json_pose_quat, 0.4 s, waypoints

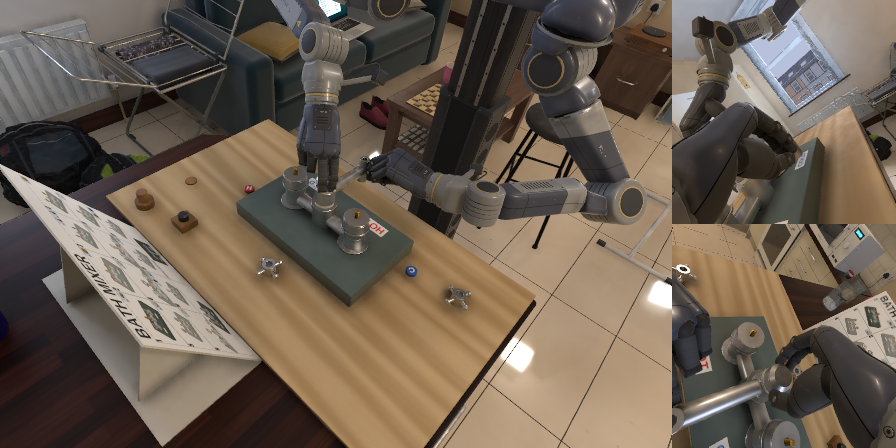R 468 -1 174, 1 1 -100, 71 70 2, 31, tips 14 24 124, 24 70 125, 6 70 125, -10 41 57, -21 41 51. L 345 28 125, 13 -70 -70, -12 69 -71, 0, tips 15 -42 124, 24 -52 125, 6 -50 125, -10 -41 61, -22 -40 55. Base. Camera 938 414 713, -53 -43 -73, -68 72 7
{"right": {"position": [0.468, -0.001, 0.174], "rotation": [0.003, 0.386, 0.922, 0.008], "gripper": 0.031, "thumb": [0.014, 0.024, 0.124], "index": [0.024, 0.070, 0.125], "middle": [0.006, 0.070, 0.125], "ring": [-0.010, 0.041, 0.057], "little": [-0.021, 0.041, 0.051]}, "left": {"position": [0.345, 0.028, 0.125], "rotation": [0.037, -0.079, 0.920, -0.383], "gripper": 0.000, "thumb": [0.015, -0.042, 0.124], "index": [0.024, -0.052, 0.125], "middle": [0.006, -0.050, 0.125], "ring": [-0.010, -0.041, 0.061], "little": [-0.022, -0.040, 0.055]}, "base": [0.000, 0.000, 0.000]}

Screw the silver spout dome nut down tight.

{"right": {"position": [0.469, -0.001, 0.173], "rotation": [0.003, 0.671, 0.741, 0.009], "gripper": 0.017, "thumb": [0.016, 0.035, 0.122], "index": [0.023, 0.066, 0.124], "middle": [0.006, 0.065, 0.124], "ring": [-0.011, 0.042, 0.056]}, "left": {"position": [0.345, 0.027, 0.125], "thumb": [0.015, -0.046, 0.123], "index": [0.022, -0.050, 0.124], "middle": [0.006, -0.048, 0.124], "little": [-0.021, -0.040, 0.055]}}
